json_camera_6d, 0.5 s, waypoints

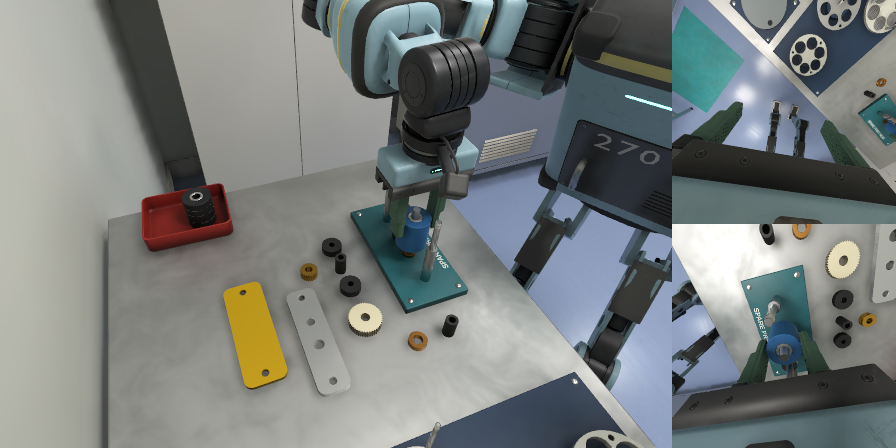R 108 -3 588, -1 71 71, -94 24 -26, 42. L 364 83 308, -1 71 71, -78 -45 44, 110. Base. Camera 491, 1 -71 -71
{"right": {"position": [0.108, -0.003, 0.588], "rotation": [0.353, 0.662, -0.661, -0.936, 0.244, -0.255], "gripper": 0.042}, "left": {"position": [0.364, 0.083, 0.308], "rotation": [-0.632, 0.545, -0.551, -0.775, -0.451, 0.443], "gripper": 0.110}, "base": [0.000, 0.000, 0.000]}

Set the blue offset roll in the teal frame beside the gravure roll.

{"right": {"position": [0.108, 0.012, 0.604], "rotation": [0.354, 0.664, -0.659, -0.935, 0.246, -0.255], "gripper": 0.031}, "left": {"position": [0.364, 0.084, 0.308], "rotation": [-0.632, 0.545, -0.551, -0.775, -0.451, 0.443], "gripper": 0.110}, "base": [0.000, 0.000, 0.000]}
